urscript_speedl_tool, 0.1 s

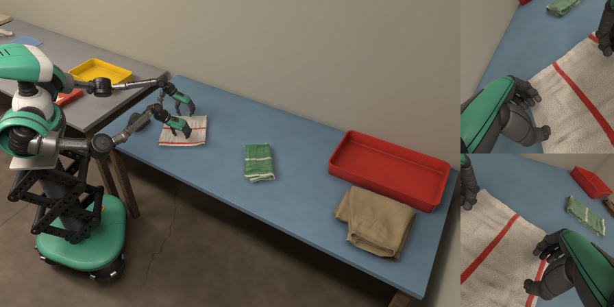R -295 1241 1483, 1 100 10, 100 -1 3, 44, tips 15 17 125, 21 76 126, 4 77 125, -12 77 121, -28 79 110. L -290 1243 1656, 0 100 -10, -100 1 8, 44, tips 15 -17 124, 21 -77 126, 4 -76 125, -12 -77 122, -28 -79 109. Base. Camera 1296, -2 68 73, 100 3 0

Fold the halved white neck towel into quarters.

speedl(in_tool([-0.004, 0.001, 0.077, 0.00, 0.00, 0.00]), a=5) # right
rq_move(136) # right
set_thumb([0.000, 0.000, 0.000]) # right
set_index([0.000, 0.000, 0.000]) # right
set_middle([0.000, 0.000, 0.000]) # right
set_ring([0.000, 0.000, 0.000]) # right
set_little([0.000, 0.000, 0.000]) # right
speedl(in_tool([-0.004, -0.005, 0.076, 0.00, 0.00, 0.00]), a=5) # left
rq_move(138) # left
set_thumb([0.000, 0.000, 0.000]) # left
set_index([0.000, 0.000, 0.000]) # left
set_middle([0.000, 0.000, 0.000]) # left
set_ring([0.000, 0.000, 0.000]) # left
set_little([0.000, 0.000, 0.000]) # left
set_base([0.000, 0.000, 0.00])
